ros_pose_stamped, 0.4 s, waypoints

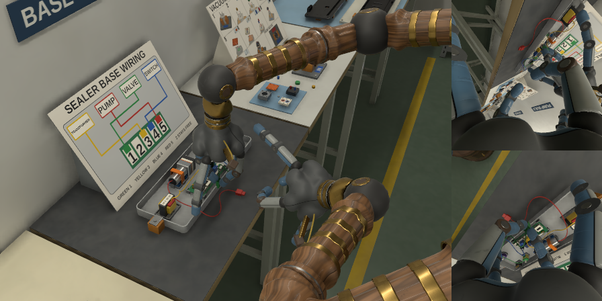R 740 27 76, 1 -1 -100, 100 2 1, 2, tips 0 -11 179, 116 0 177, 0 11 178, -116 0 177. L 595 18 112, 78 -34 -53, 40 91 0, 28, tips 0 24 163, 146 0 158, 0 -24 163, -146 0 157. Base. Camera 321 750 873, 37 -67 -64, -88 -48 -1
right_pose: {position: {x: 0.7396, y: 0.0268, z: 0.0765}, orientation: {x: 0.700, y: 0.714, z: -0.001, w: 0.006}}
right_gripper: {position: 0.0025}
right_thumb: {thumb_x: 0.0000, thumb_y: -0.0110, thumb_z: 0.1790}
right_index: {index_x: 0.1155, index_y: 0.0004, index_z: 0.1773}
right_middle: {middle_x: -0.0002, middle_y: 0.0111, middle_z: 0.1780}
right_ring: {ring_x: -0.1156, ring_y: 0.0000, ring_z: 0.1773}
left_pose: {position: {x: 0.5950, y: 0.0185, z: 0.1117}, orientation: {x: 0.180, y: 0.855, z: -0.100, w: 0.476}}
left_gripper: {position: 0.0278}
left_thumb: {thumb_x: 0.0000, thumb_y: 0.0238, thumb_z: 0.1628}
left_index: {index_x: 0.1456, index_y: -0.0002, index_z: 0.1578}
left_middle: {middle_x: -0.0003, middle_y: -0.0237, middle_z: 0.1631}
left_ring: {ring_x: -0.1459, ring_y: 0.0001, ring_z: 0.1574}
base: {forward: 0.0000, left: 0.0000, turn_left: 0.000}

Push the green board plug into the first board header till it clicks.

right_pose: {position: {x: 0.7693, y: 0.0293, z: 0.0629}, orientation: {x: 0.700, y: 0.714, z: -0.024, w: 0.004}}
right_gripper: {position: 0.0000}
right_thumb: {thumb_x: 0.0000, thumb_y: 0.0097, thumb_z: 0.1657}
right_index: {index_x: 0.1154, index_y: 0.0003, index_z: 0.1774}
right_middle: {middle_x: 0.0005, middle_y: -0.0151, middle_z: 0.1599}
right_ring: {ring_x: -0.1155, ring_y: 0.0000, ring_z: 0.1773}
left_pose: {position: {x: 0.5951, y: 0.0186, z: 0.1117}, orientation: {x: 0.180, y: 0.855, z: -0.100, w: 0.476}}
left_gripper: {position: 0.0280}
left_thumb: {thumb_x: 0.0000, thumb_y: 0.0233, thumb_z: 0.1627}
left_index: {index_x: 0.1451, index_y: -0.0002, index_z: 0.1578}
left_middle: {middle_x: -0.0003, middle_y: -0.0231, middle_z: 0.1630}
left_ring: {ring_x: -0.1452, ring_y: 0.0001, ring_z: 0.1578}
